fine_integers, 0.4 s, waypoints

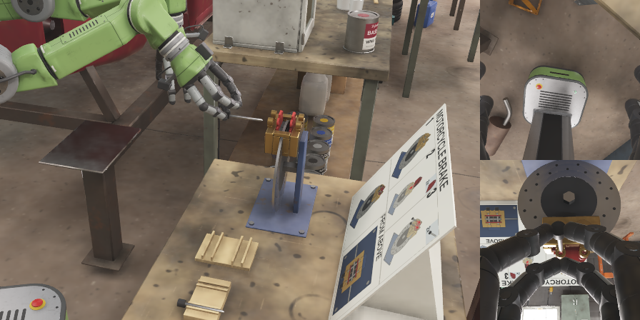R 679 -184 1036, 64 -29 -71, 42 91 0, 7, tips 18 -12 146, 18 11 146, -18 5 145, -18 -5 145. L 580 55 988, 0 0 -100, 15 -99 0, 126, tips 18 74 147, 18 -74 147, -18 -74 147, -18 74 147. Base. Camera 496 -1191 1520, 17 84 -51, 98 -19 3
67856,-18415,103567,5046,23136,-2082,676,1764,-1223,14577,1842,1052,14590,-1842,478,14507,-1842,-495,14495,57958,5468,98757,-31289,-2322,-5,12610,1842,7400,14657,1842,-7406,14655,-1842,-7405,14655,-1842,7408,14654,0,0,0

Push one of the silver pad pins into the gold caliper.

70812,-19806,103566,5054,23134,-2081,0,1774,877,13482,1942,-2048,12790,-1842,-2239,12691,-1842,2304,12784,57961,5468,98757,-31287,-2322,-8,12610,1842,7400,14657,1842,-7406,14655,-1842,-7405,14655,-1842,7408,14654,1,-1,1
